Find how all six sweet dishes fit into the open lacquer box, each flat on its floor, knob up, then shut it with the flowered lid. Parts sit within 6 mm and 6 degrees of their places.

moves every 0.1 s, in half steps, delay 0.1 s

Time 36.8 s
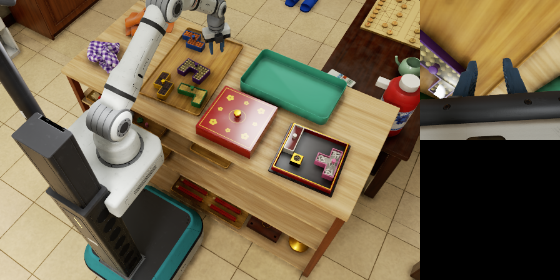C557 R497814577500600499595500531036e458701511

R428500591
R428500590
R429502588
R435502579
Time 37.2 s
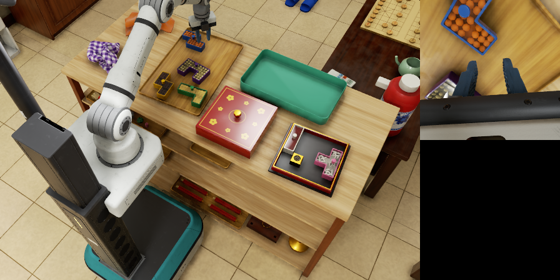C557 R482814595500600499595500531036e450711520

R448506566
R466510546
R480512525
R490508512
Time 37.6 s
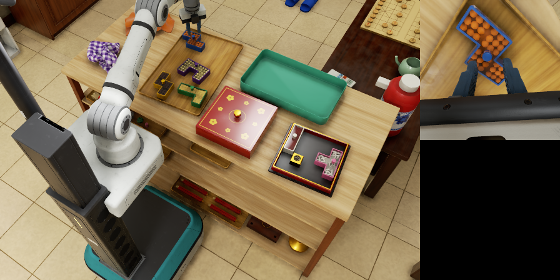C557 R474816606500600499595500531036e446719525

hold
hold
R501500498
R501504498
R501518496
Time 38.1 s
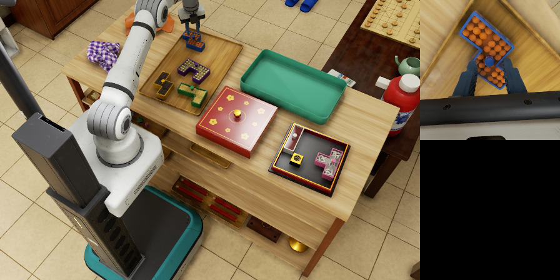C557 R474816606500600499595500531036e446720526

R501532496
R499534496502498501500
R499524498
R499512498
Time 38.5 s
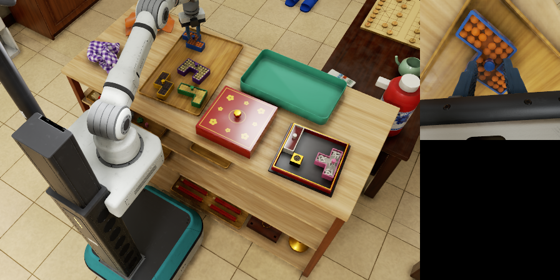C557 R474822606500600500595500532036e446722526

hold
hold
hold
R501500498500500500464
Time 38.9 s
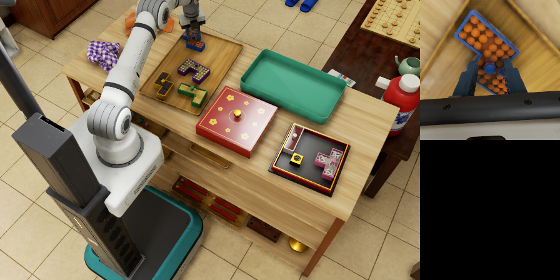C557 R474823606500600500595500532036e446722526

hold
hold
R500498500
hold
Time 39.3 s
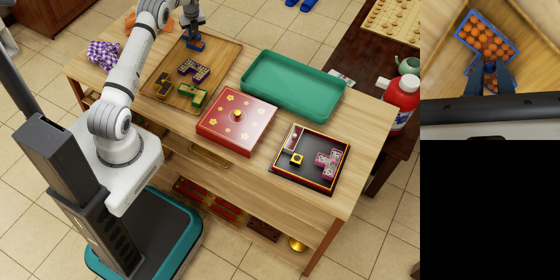C557 R474823605500600500595500532015e447722526

hold
R500492500
R500464500
R501432496
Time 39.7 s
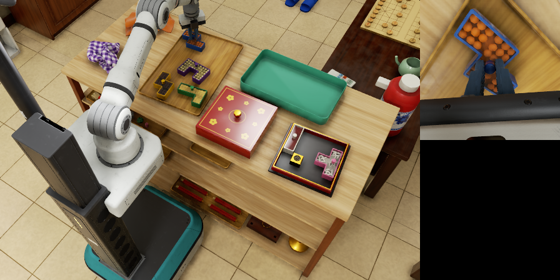C557 R474821606500600500595500532015e446721526

R509404484
R521400464
R540420441
R553448418
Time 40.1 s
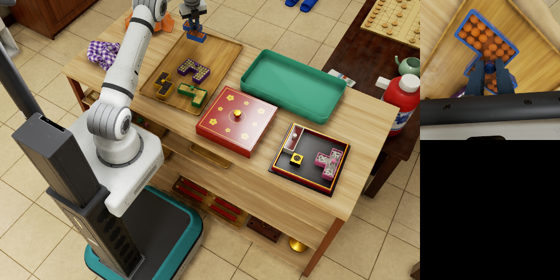C557 R477804601500600501595500532015e447710522

R563476406
R564490402
R564500400
R564500400
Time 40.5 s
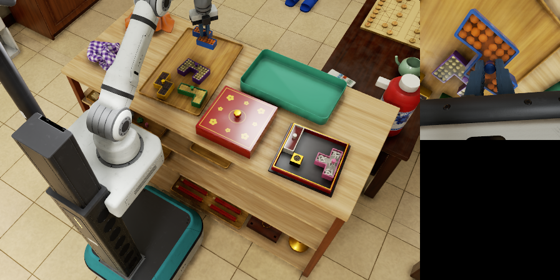C557 R489800582500600501595500532015e452696510

R564498400
R564498402
R566498402
R566498401
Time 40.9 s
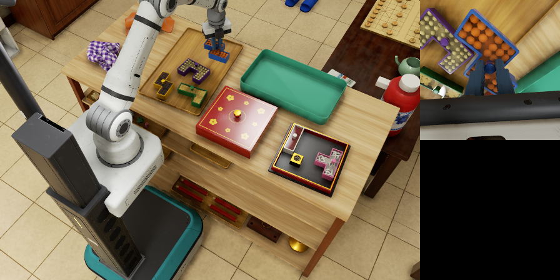C557 R502800561500600501595500532015e458687500

R564498400498502499500
R564498400
R564500400
R564498400
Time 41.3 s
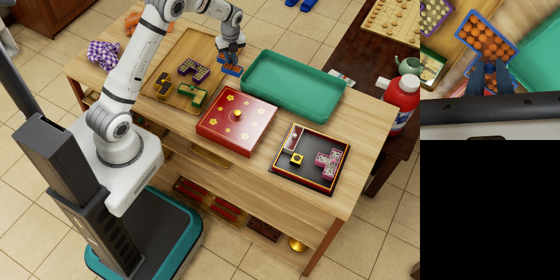C557 R517800538500600501595500531015e466682487

R564498402
R564498402
R564500402
R564500400
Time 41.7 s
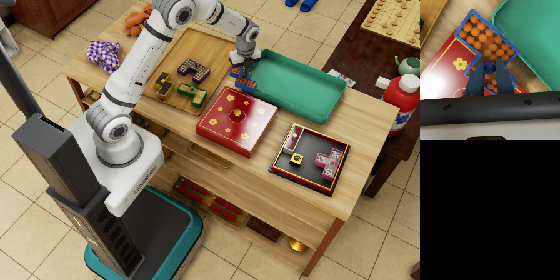C557 R529800520500600501595500531015e471680479

R566498401
R566498401
R564500402
R564500402
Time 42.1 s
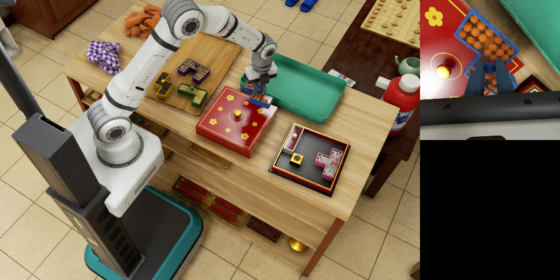C557 R542800500500600501595500531015e478680469

R564498402
R564498400
R564498400
R564498400
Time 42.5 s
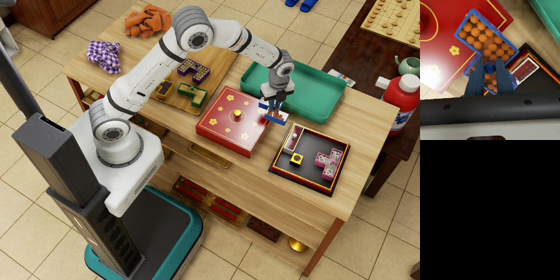C557 R557800477500600501595500531015e486684456

R564498402
R564500402
R564500402
R564500400
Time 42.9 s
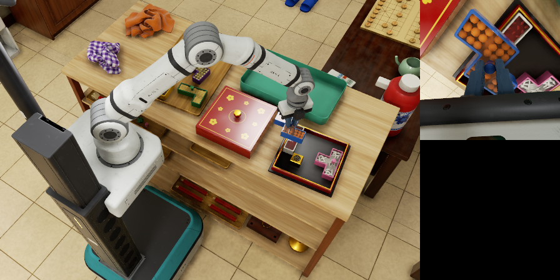C557 R568800459500600501595500531015e491687449

R564498400
R564500402498500499500
R563510404
R559524411
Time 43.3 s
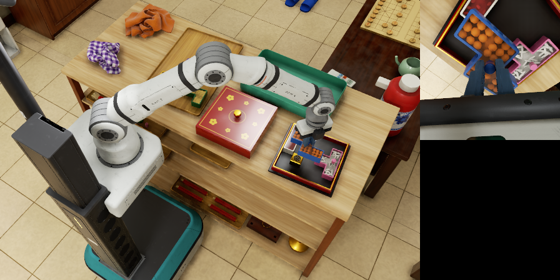C557 R582800439500600500595500531015e499695439

R545546432
R529558456
R514556481
R504540493
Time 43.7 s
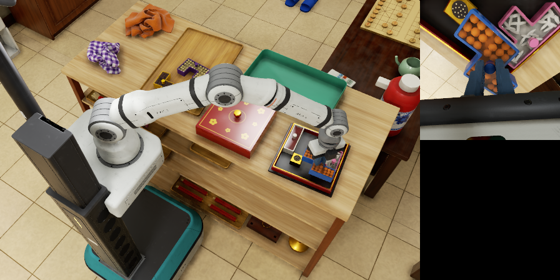C557 R590810426500600500595500531015e506708431

R500520500
hold
hold
hold
hold
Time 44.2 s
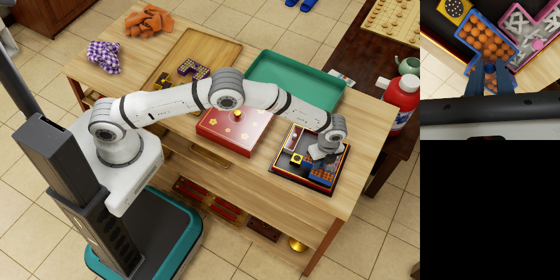C557 R590814426500600500595500531015e507712431

hold
R499502502
R499506502500502500500
R499510502
R500510500
R500510500
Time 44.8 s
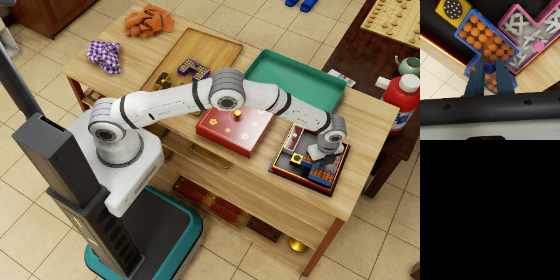C557 R590816426500600500595500530015e508713431

R500510500
R500512500
R500512500
R500510500
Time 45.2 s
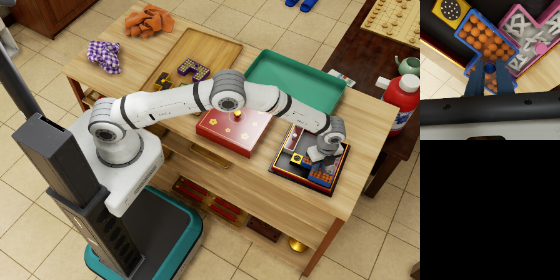C557 R590818426500600500595500530015e508714431

R500510500
R500510500
R500512500
R500510500
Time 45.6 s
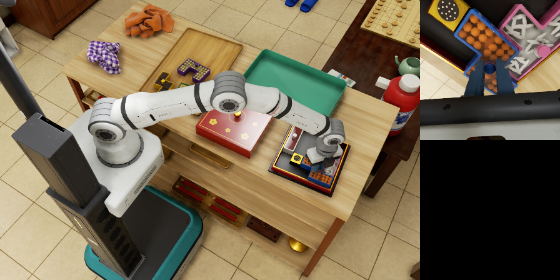C557 R590821426500600500595500530015e509716431

R500510500
R500510500
hold
R500502500
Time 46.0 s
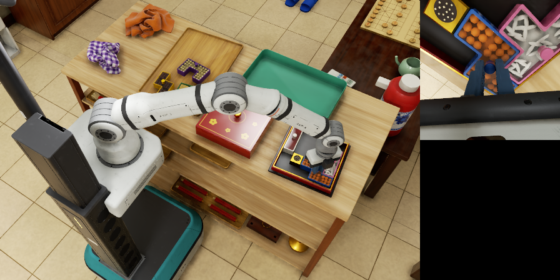C557 R590822426500600500595500530015e510717431

hold
hold
R500502500500500500521
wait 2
R500500500
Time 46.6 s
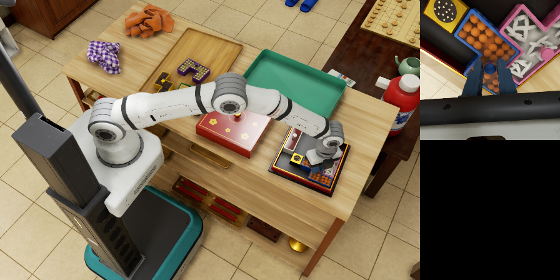C557 R590823426500600500595500530028e510717431

hold
hold
R498482501
R497452503500498500500
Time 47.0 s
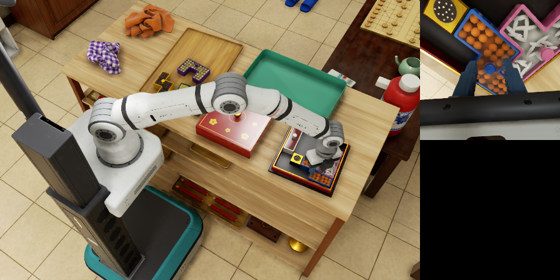C557 R590823426500600500595500530036e510717431

R480432517501492498500
R453432539500486500500
R428448560500480500500
R417470572500476500500
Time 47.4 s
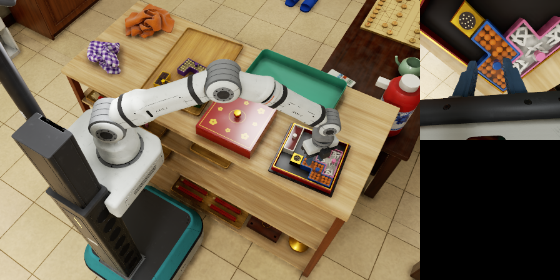C557 R582809434501600500592499538036e502701435

R411488576499472502500
R411498578499472502500
R411500578499470502500
R409500578500470500500
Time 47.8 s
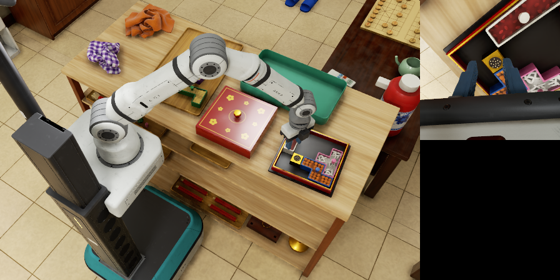C557 R564808450500600500583500556036e493688443

R409500576500468500500
R409500578500468500500
R411500578501468502500
R411500578501466502500
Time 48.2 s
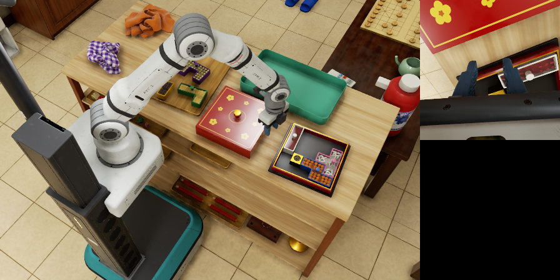C557 R547808464501600500570500571036e486681450

R411500576499466502500
R411500578500466500500
R411500578500466500500
R411500578502466501500
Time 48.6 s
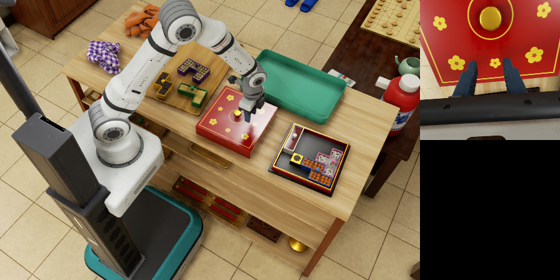C557 R529808480501600500551500586036e477675458

R411500578501466502500
R409502576499468502500
R411500578500468500500
R409500578502468501500
